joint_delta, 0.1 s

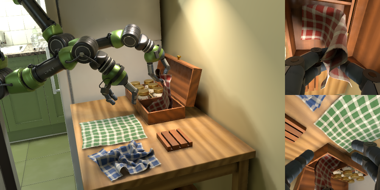R joints 17 -8 122 10 -69 -156, 495 -268 172, 22 36 -91, -86 52 0, 62, tips 0 -40 146, 12 39 147, -12 39 147. L joints -29 29 74 -30 -57 -135, 689 -53 171, 23 -7 -97, 97 14 22, 0, tips 0 6 142, 12 -6 144, -12 -6 144. Torso joints 705. Base. Camera 423 -1239 522, 14 93 -33, 98 -17 -7

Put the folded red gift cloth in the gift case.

R500500500500500500501t500501500i500500500m500500500 L505507456479541521500t500480487i500517491m500517491
